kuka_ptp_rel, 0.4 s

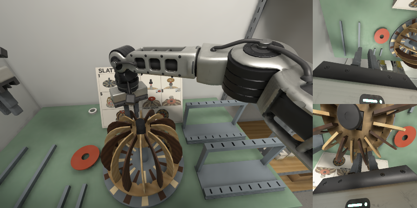R joints 99 -10 -102 58 -75 83 -144, 467 106 179, 0 1 -100, -50 86 1, 20. L joints 133 79 -119 102 -79 101 22, 379 420 271, 0 0 -100, -2 -100 0, 18. Torso joints 421. Base. Head 2 38. Camera 126 4 507, 78 3 -62, 4 -100 0

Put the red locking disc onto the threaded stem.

R: PTP_REL {A1 1.10, A2 0.08, A3 0.78, A4 -0.09, A5 0.59, A6 1.11, A7 -0.10}
L: PTP_REL {A1 -0.04, A2 -0.08, A3 0.03, A4 0.23, A5 0.08, A6 -0.07, A7 0.30}
